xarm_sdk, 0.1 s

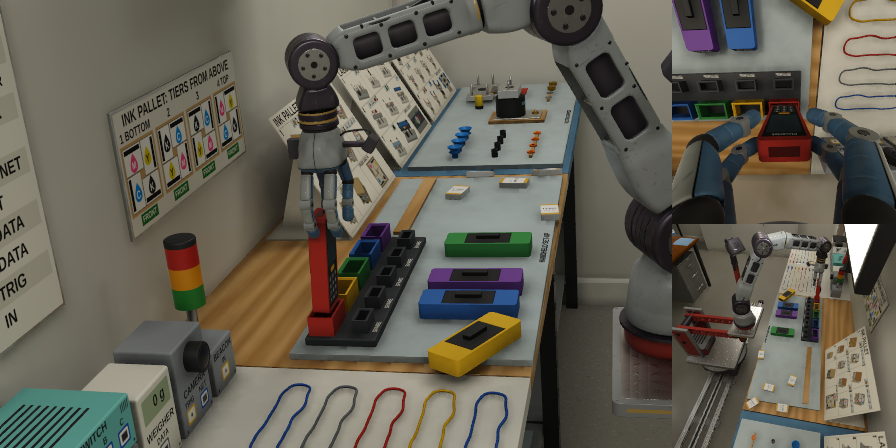R 837 215 1009, -1 0 -100, 0 100 0, 50, tips 18 -33 147, 18 33 147, -18 35 147, -18 -35 147. Base. Camera 406 1586 1506, 28 -90 -33, -96 -26 -11
arm.set_servo_cartesian([837.3, 214.5, 1008.7, -180.0, -0.5, 180.0])
arm.set_gripper_position(337)
arm.move_thumb(18.2, -32.9, 146.6)
arm.move_index(18.4, 33.0, 146.6)
arm.move_middle(-18.4, 34.9, 146.7)
arm.move_ring(-18.4, -34.9, 146.7)
base.move(0.0, 0.0, 0.0)

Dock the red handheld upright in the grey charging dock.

arm.set_servo_cartesian([838.9, 214.8, 1002.2, -180.0, -0.4, 179.9])
arm.set_gripper_position(336)
arm.move_thumb(18.2, -32.5, 146.9)
arm.move_index(18.4, 33.4, 146.7)
arm.move_middle(-18.4, 3.4, 136.7)
arm.move_ring(-18.4, -2.9, 136.7)
